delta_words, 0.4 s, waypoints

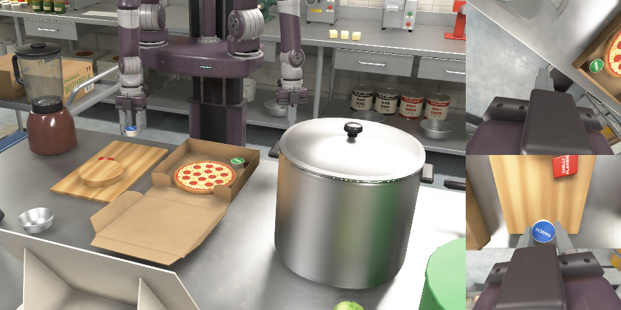R -345 728 1647, -3 99 -12, -99 -1 15, 45. L 201 681 1586, 2 98 -19, -99 0 -11, 0. Base. Camera 1681, 0 45 89, 100 -1 0

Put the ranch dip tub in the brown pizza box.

R right 153 up 16 near 36 tipaway 5 ccw 12 close 10 L right 1 down 1 near 1 B500500500
